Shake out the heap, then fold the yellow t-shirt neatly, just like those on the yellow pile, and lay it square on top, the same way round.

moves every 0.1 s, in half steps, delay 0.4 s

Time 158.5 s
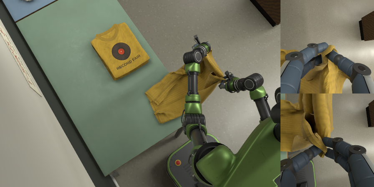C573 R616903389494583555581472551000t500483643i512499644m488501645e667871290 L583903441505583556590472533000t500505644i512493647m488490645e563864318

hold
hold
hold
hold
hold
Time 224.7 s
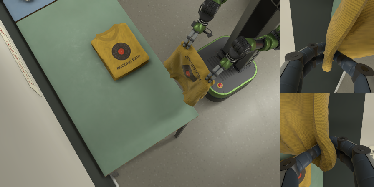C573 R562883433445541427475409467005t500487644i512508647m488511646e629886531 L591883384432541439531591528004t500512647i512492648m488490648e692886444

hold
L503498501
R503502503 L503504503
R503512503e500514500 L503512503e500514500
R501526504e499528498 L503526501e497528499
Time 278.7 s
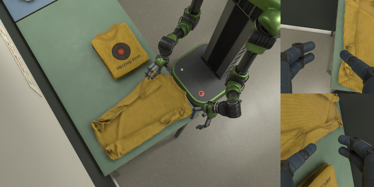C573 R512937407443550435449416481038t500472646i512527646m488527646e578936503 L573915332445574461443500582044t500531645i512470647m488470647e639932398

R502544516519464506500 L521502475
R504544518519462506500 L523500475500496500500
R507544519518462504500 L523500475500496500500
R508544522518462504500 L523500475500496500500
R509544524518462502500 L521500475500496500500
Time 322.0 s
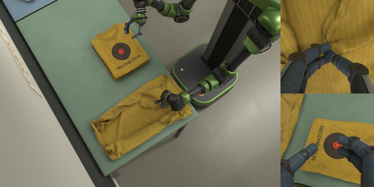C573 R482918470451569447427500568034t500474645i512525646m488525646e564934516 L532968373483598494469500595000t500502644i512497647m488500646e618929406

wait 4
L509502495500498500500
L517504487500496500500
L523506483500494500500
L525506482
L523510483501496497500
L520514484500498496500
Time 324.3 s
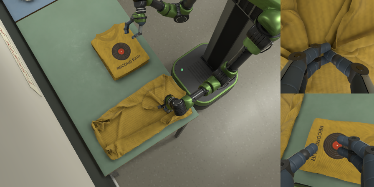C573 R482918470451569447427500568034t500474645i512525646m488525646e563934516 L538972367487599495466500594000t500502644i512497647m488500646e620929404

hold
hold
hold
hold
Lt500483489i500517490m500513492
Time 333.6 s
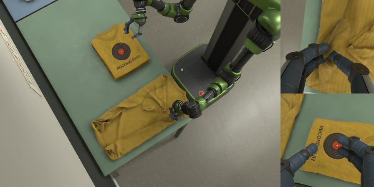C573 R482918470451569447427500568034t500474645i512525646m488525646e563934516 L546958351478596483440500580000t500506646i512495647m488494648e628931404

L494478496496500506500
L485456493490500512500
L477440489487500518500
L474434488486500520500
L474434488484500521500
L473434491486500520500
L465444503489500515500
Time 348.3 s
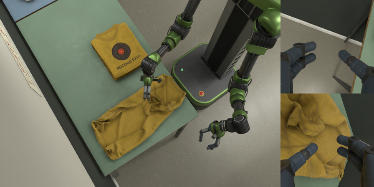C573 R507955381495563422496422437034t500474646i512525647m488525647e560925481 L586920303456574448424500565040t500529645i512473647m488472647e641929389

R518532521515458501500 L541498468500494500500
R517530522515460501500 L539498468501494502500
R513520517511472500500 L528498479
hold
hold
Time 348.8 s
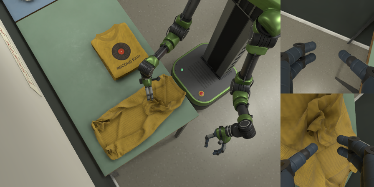C573 R511963383515571431517429432034t500474646i512525647m488525647e558923478 L593921295458573446422500562040t500529645i512473647m488472647e643927386

hold
hold
hold
hold
hold
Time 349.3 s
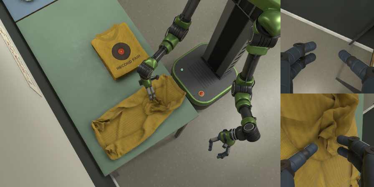C573 R513966386525574438528433431034t500474646i512525647m488525647e556922477 L598921292459573446420499560040t500529645i512473647m488472647e645926383

L500496504
hold
hold
L499498503
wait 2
R504504494503498501500
R510510486508496504500
R513514478513494506500
R514512475513494506500
R513510478510496505500
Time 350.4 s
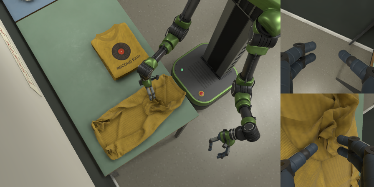C573 R513966386525574438528433431034t500474646i512525647m488525647e556922477 L597921292459573446420499560040t500529645i512473647m488472647e645926383

R511504483
R510502486
R508500488
R508500488
R508500488
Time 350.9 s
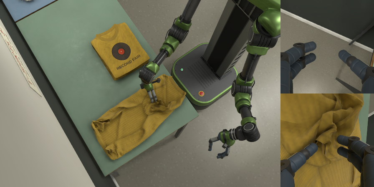C573 R515969382525579444532439428034t500474646i512525647m488525647e556919471 L597921291459573446420499560040t500529645i512473647m488472647e645926383

hold
hold
hold
hold
hold
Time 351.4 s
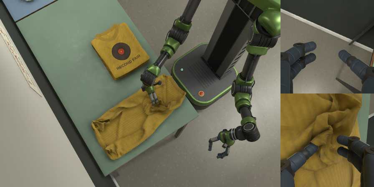C573 R517970379524580445533440427034t500474646i512525647m488525647e556917469 L597921292459573446420499560040t500529645i512473647m488472647e645926383

hold
hold
R500498504
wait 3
Rt500505500i500496500m500496500
Rt500506500i500495500m500495500
Ri500495500m500495500
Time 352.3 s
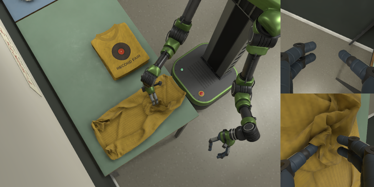C573 R517970378524580445533440427034t500474646i512525647m488525647e556917469 L597921292459573446420499560040t500529645i512473647m488472647e645926383

Rt500506500i500495500m500495500
Rt500506500i500495500m500495500
Rt500506500i500495500m500495500
Rt500506500i500495500m500495500
Rt500506500i500495500m500495500
Rt500506500i500495500m500495500
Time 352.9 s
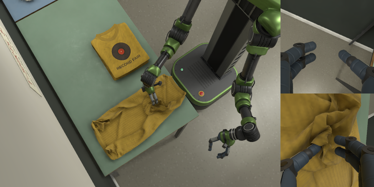C573 R517970378524580445533440427023t500480646i512520647m488520647e556917469 L597921292459573446420499560040t500529645i512473647m488472647e645926383

Rt500506500i500495500m500495500
Rt500506500i500495500m500495500
Rt500506500i500495500m500495500
Rt500506500i500494500m500495500
Rt500505499i500493499m500494499
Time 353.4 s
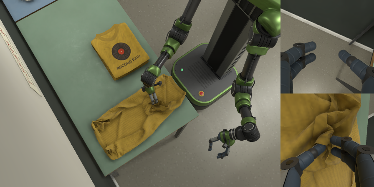C573 R517970378524580445533440427006t500489646i512513647m488513647e556917469 L597921292459573446420499560040t500529645i512473647m488472647e645926383

Rt500503499i500493499m500493499
Ri500492499m500492499
Ri500496498m500492499
Rt500514493i500490495m500491495
Rt500523488i500484492m500485492
Rt500529483i500479489m500480488
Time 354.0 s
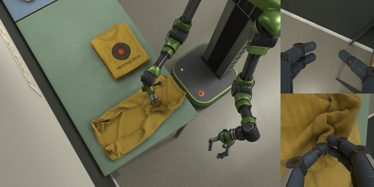C573 R517970378524580445533440427000t500493648i512507648m488507648e556917469 L597921292459573446420499560040t500529645i512473647m488472647e645926383

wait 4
R504484499496500500500
R506470493492502496500
R509460490490502495500
R510454488490502495500
R510454488488502496500
R510452488487504494500
R512452487487504494500
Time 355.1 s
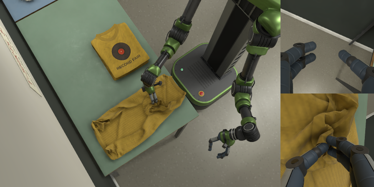C573 R517968378525579444532439428000t500494647i512506648m488506648e556917469 L597921292459573446420499560040t500529645i512473647m488472647e645926383

R510454488489504493500
R507466491492502496500
hold
hold
hold
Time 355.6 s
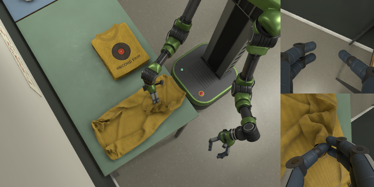C573 R519959374526573437528432432000t500494647i512506648m488506648e557918470 L597921292459573446420499560040t500529645i512473647m488472647e645926383

R501498504
hold
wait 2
R514486491497500499500
R526472478496502500500
R537460467493504498500
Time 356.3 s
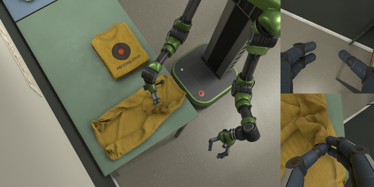C573 R520955373527571435527430434000t500494647i512506648m488506648e557918470 L597921292459573446420499560040t500529645i512473647m488472647e645926383

R541456466493504498500 L501498504
R542456465495504498500
R542458463495504498500
R545462455495504498500
R547468448495506498500
R551474443495506498500
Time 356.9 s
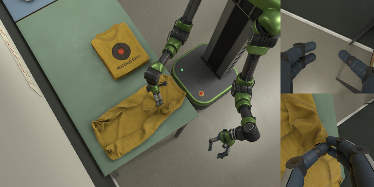C573 R525950368526569432525428436000t500494647i512506648m488506648e558917468 L597921292459573446420499560040t500529645i512473647m488472647e645926383

R552478440495506498500
R552478438495506498500
R550478439496506500500
R549492443498506501500
R547504448500504500500
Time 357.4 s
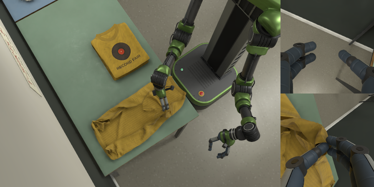C573 R534943359524566429522425437000t500494647i512506648m488506648e561915462 L597921292459573446420499560040t500529645i512473647m488472647e645926384

R546514453503504501500
R545518454503504501500
R545520454504506500500
R545520454
R545520454504506500500
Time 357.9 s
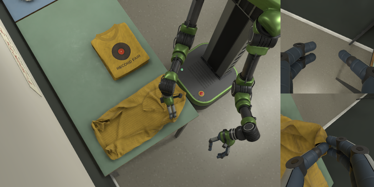C573 R545941345522565427519424438000t500494647i512506648m488506648e565908454 L597921292459573446420499560040t500529645i512473647m488472647e645926384

R540518459
R519502482501502502500
R495488510498500501500
R478476532496500500500
R470470539493498498500
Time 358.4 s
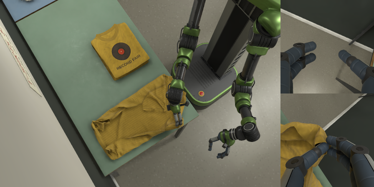C573 R553945336520567428517426435000t500494647i512506648m488506648e568903448 L597921292459573446420499560040t500529645i512473647m488472647e645926384

R467466542493498498500
R467468542493498498500
R464474546
R461480549496496500500
R460486553496496500500
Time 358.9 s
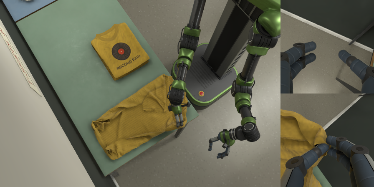C573 R552944336519566428517425436000t500494647i512506648m488506648e568904448 L597921292459573446420499560040t500529645i512473647m488472647e645926384

R458486554495496498500
R459488556495496498500
R456490555496496500500
R458500554498494501500
R458510554500494500500
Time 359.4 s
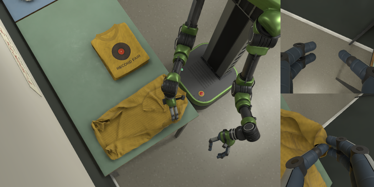C573 R545939345521564426517423439000t500494647i512506648m488506648e565910455 L598921292459573446420499560040t500529645i512473647m488472647e645926384

R459518556503494501500
R459522556504494500500
R459524556505494502500
R461526555505494502500
R464532552505494502500
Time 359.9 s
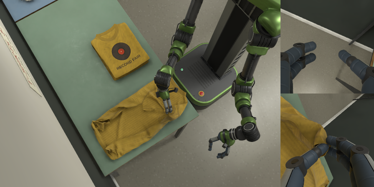C573 R536938355524562425519421441000t500494647i512506648m488506648e562915462 L597921292459573446420499560040t500529645i512473647m488472647e645926384

R466540547505496502500
R467544544505496502500
R469548543505496502500
R469550543505496502500
R469550542505496502500
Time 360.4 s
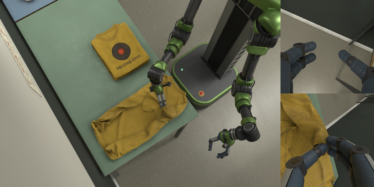C573 R528944366526564428522424440000t500494647i512506648m488506648e559918468 L597921292459573446420499560040t500529645i512473647m488472647e645926384

R472550538507498502500
R478554532508498504500
R481556529508500504500
R484552525508500504500
R488538519
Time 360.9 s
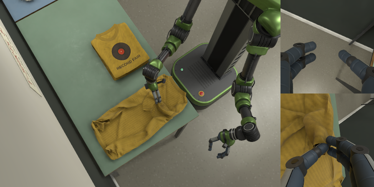C573 R522953374527567431525426438000t500494647i512506648m488506648e558920473 L597921292459573446420499560040t500529645i512473647m488472647e645926384

hold
hold
hold
hold
hold
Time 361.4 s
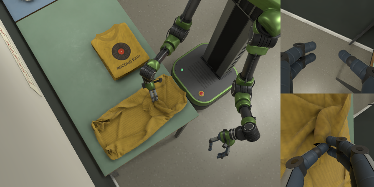C573 R518964380526571435527430434000t500494647i512506648m488506648e557921475 L597921292459573446420499560040t500529645i512473647m488472647e645926383

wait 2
L478496534500504500500
L455494564500510500500
L439492589499514498500
L436490598499516498500
L440490603500516500500
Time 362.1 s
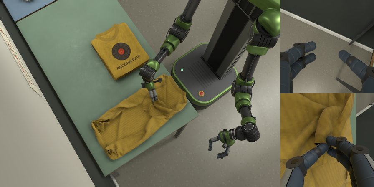C573 R517965380526572435527430434000t500494647i512506648m488506648e557921475 L597921292459573446420499560040t500529645i512473647m488472647e645926383

L444490606500516500500
L449490609500518500500
L453490609502518499500
L458488610502518499500
L462488610502516499500
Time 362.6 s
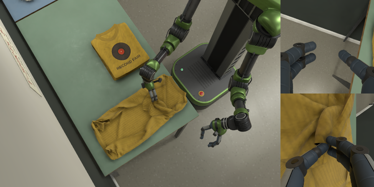C573 R517965380526572435527430434000t500494647i512506648m488506648e557921475 L586919309454573450426500567040t500529645i512473647m488472647e642930391

L467488613500516500500
L474488612500516500500
L478486613501518502500
L482486613502518499500
L487486614502518499500
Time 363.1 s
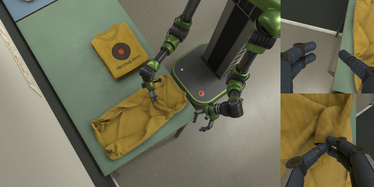C573 R517965380526572435527430434000t500494647i512506648m488506648e557921475 L576918331449574456434500575040t500529645i512473647m488472647e641933401

L490486606502516499500
L497490578
hold
L501498519
hold
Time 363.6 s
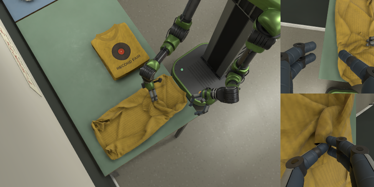C573 R517965380526572435527430434000t500494647i512506648m488506648e557921475 L572915354445574462444500583040t500529645i512473647m488472647e642936411

hold
L501498502
R500502504503500501500
R496506506
R492512507505500502500
R489514511505500502500
